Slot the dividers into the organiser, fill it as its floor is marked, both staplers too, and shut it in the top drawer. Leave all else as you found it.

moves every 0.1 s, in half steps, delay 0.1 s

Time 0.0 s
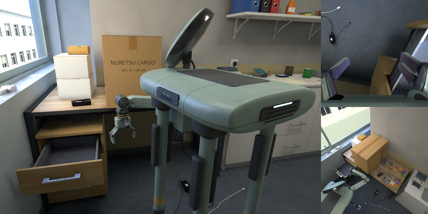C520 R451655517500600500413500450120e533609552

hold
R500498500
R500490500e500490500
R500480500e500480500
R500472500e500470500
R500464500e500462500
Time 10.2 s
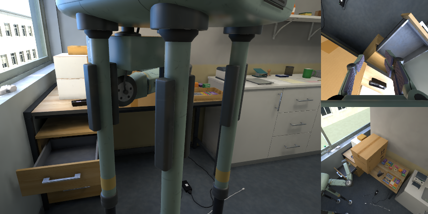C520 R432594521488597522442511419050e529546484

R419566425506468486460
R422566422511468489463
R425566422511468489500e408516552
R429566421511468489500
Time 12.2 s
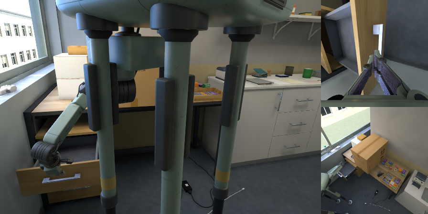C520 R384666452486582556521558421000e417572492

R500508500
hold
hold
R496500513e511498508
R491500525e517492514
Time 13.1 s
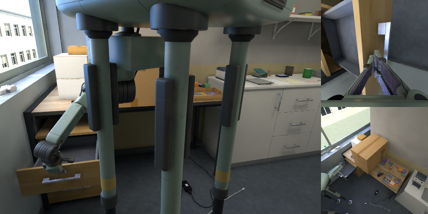C520 R382669459486582555521557421000e421571495

R477500585e537466528
R477500593e541470527
R477498596
R477498596
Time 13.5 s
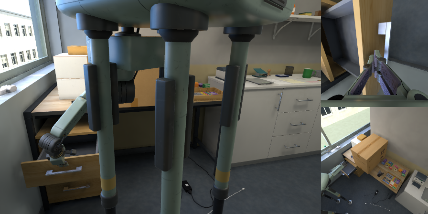C520 R377669476486582555521557420000e427564500

R474498599
R474498599e528478514
R474498596
R476498595
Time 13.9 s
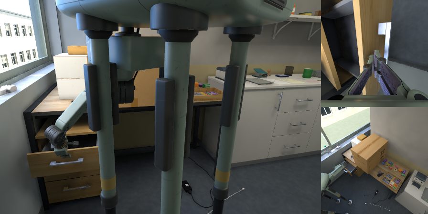C520 R372669496486583555521556420000e433558503

R477498596
R476498598
R477498590
R480498579e504502501
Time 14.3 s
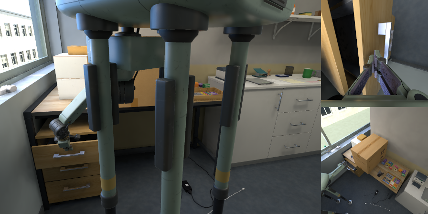C520 R367669516486582555521557420000e436555504

R486498559e504506501
R490498541
R493500530
R491498528
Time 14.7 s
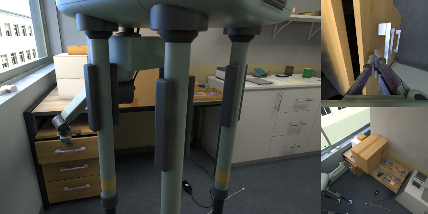C520 R364669527486582555521557420000e437555504

R493498527
R493498524
R496500516
hold
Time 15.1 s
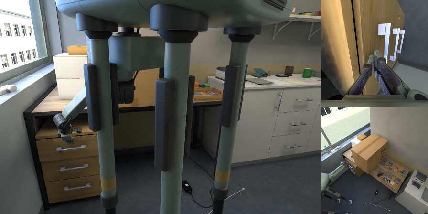C520 R363668533486582555521557421000e436555504

hold
hold
R500500500
hold
R504496484
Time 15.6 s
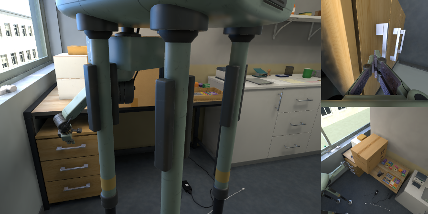C520 R363669533486582556521557421000e436556504

R510490456
R516478434500500500540
R520462424499502501540
R521436431494510503540
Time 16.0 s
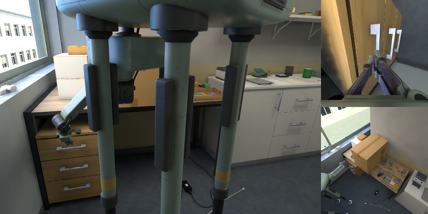C520 R365666524486582555521557421000e437553505

R517406449486522506540e534442509
R510386467482530507540
R510374479480532508539
R508372486480530508500
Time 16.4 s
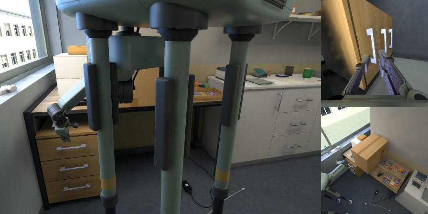C520 R368647513489586550507551414030e443540506

R506366492479530507500e550424493
R503368497479530507500e551436492
R501370501480532508500e555468499
R499370510483536514500e554490503
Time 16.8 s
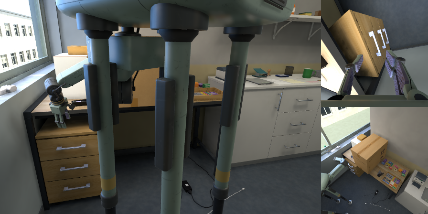C520 R370619510494592539485538409060e453524505

R497370520490538521500e551498503
R494372528497540525500e542486497
R493372535499542527500e533494499
R490374544499542527500e523492497
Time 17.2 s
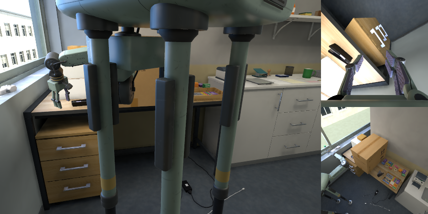C520 R369591514490594534456526414060e464522505

R490382552497542525500e511478492
R487382561499542527500e500492497
R484388566500540525500e492500500
R483398576501538521500e479488496
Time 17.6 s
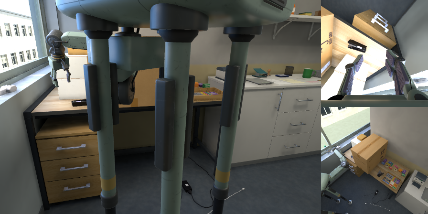C520 R367564524482591537428513432060e468519504

R483406579507532516500
R482412583510528513500e463476489
R483418588510524510500e451492493
R482428589510524510500e443494491
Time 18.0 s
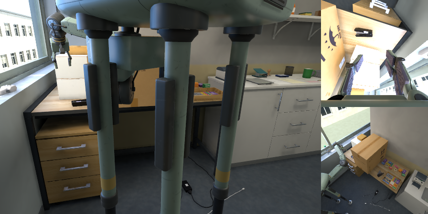C520 R363543541481588544412504453060e461515502

R480434590510524510500
R483444579510520507500
R489458559508514506500
R494476534507508504500
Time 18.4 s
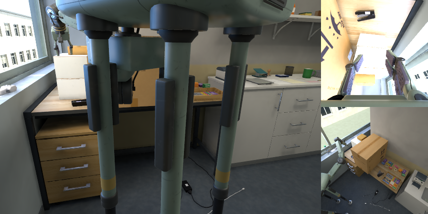C520 R360529559484584552405501468060e448512499

R497490514
hold
hold
hold
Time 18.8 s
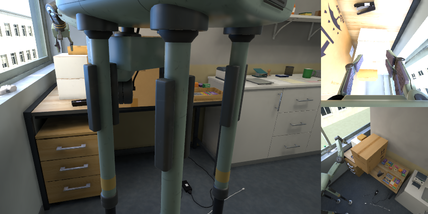C520 R359525564484582555404500472060e445511498

hold
R497502506497516511510
R494502511494534525500
R490502516493552538500
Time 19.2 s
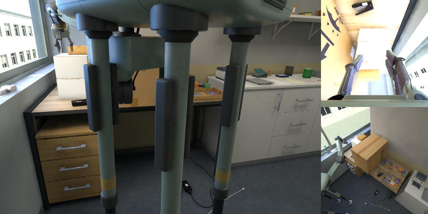C520 R358526564484582555402494480062e445512498

R487502518493566549500
R487502521491570554500
R487504521489572557500
R486504523487574561500
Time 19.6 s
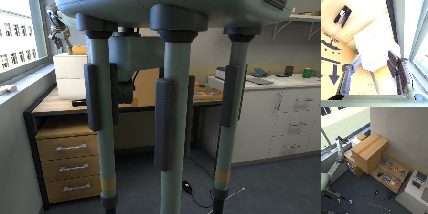C520 R356526569482579558413459528070e443514498

R484502524489574562500
R486502525489574562500
R486504523489574562500e482520504
R486502523489570562500
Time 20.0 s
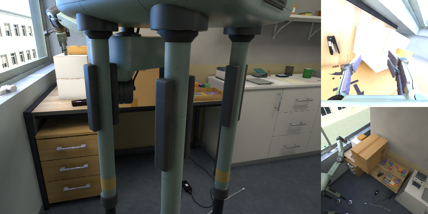C520 R353527574480576562468435569070e440516499

R486502523487568564500
R486502523486570565500
R484504524487568564500
R486504523487566564500
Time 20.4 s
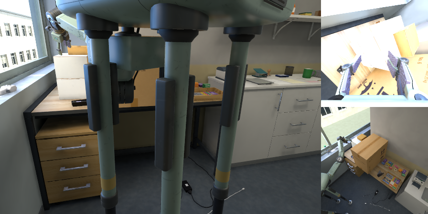C520 R350527579478572566537444574070e436520499

R487504521486566568500
R489500520487560564500
R490502518489554557500
R490502513490542544500
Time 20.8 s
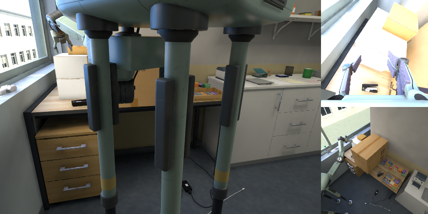C520 R347528584477568569586481547070e432523498

R494502508494528528500
R499500504497516514500
R499500501500504506500
hold
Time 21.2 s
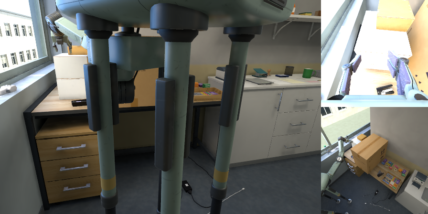C520 R346528585477567571595500531070e430524498

hold
hold
B506504498
B517511494
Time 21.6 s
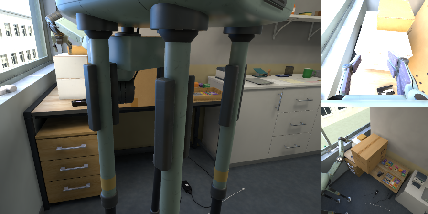C520 R346528585476566571595500532070e431524498

B529518490
B540524487
B547529485
B551532484
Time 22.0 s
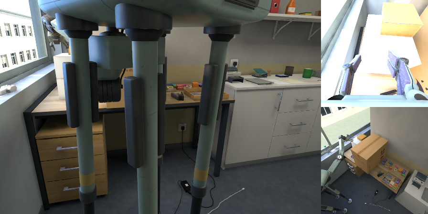C520 R337528593479566572596500529070e421524503

B552532484
B549530484
B543526486
B536522488
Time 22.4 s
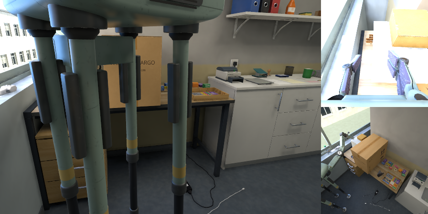C520 R320529608483566573597500523070e397524514

B525516492
B512508496
B505502498
B509500498
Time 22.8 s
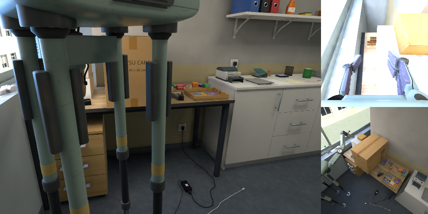C520 R315529612484566573598500522070e391524517

B521500496
B533501495
B544501493
B552501491
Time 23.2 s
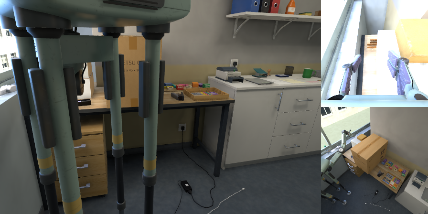C520 R311528621485566573598500521070e387524523

B558502489
B563502488
B566502488
B565501489
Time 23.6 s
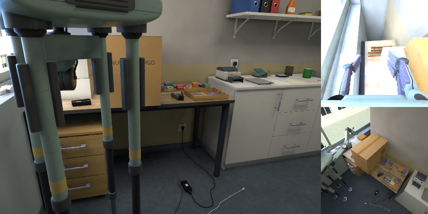C520 R301528645487566574598500517070e374524543

B564501489
B560501489
B557502490
B550501491
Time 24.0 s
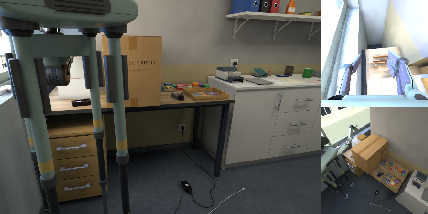C520 R289529673490566574599500514070e357524572

B540501493
R503496497500500500500 B530501494
R503494497 B521501496
B509500498
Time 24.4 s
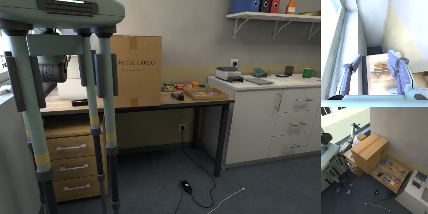C520 R285529686491567574599500512070e351524582

hold
hold
hold
hold
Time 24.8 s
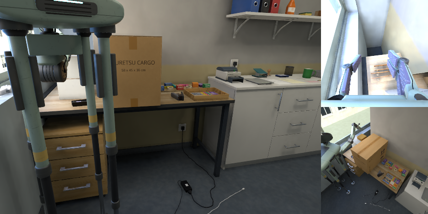C520 R285528686491567574599500512070e350524584

hold
hold
hold
R489494500500496503500
